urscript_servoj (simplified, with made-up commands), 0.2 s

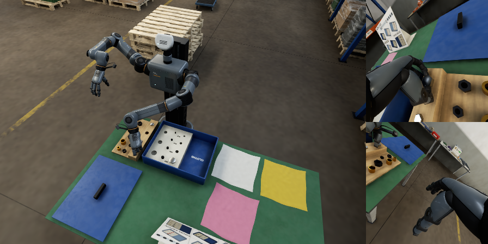R joints 80 129 -63 123 -71 63 -162, 430 -331 1059, 0 0 -100, 100 0 0, 96, tips 17 -13 122, 29 106 123, 6 107 125, -18 107 121. L joints 99 36 -99 82 71 -82 112, 693 72 890, 0 0 -100, -74 -68 0, 13, tips 17 -25 108, 26 -65 110, 6 -44 64, -13 -42 57. Torso joints 534. Base. Camera 1229 587 1985, -61 -23 -76, -38 92 3
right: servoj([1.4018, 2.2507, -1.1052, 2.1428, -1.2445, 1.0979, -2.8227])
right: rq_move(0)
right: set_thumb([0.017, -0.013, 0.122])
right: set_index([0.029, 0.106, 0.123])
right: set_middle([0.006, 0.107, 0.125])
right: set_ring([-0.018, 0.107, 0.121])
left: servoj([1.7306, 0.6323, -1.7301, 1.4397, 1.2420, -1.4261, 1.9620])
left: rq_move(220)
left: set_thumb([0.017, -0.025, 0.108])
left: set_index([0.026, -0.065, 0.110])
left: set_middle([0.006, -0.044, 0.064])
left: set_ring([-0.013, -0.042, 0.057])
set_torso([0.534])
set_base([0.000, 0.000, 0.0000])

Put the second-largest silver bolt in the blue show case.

left: servoj([1.7397, 0.6408, -1.7210, 1.4433, 1.2488, -1.4364, 1.9518])
left: rq_move(255)
left: set_thumb([0.018, -0.034, 0.104])
left: set_index([0.025, -0.054, 0.105])
left: set_middle([0.006, -0.044, 0.063])
set_base([0.000, 0.000, 0.0001])
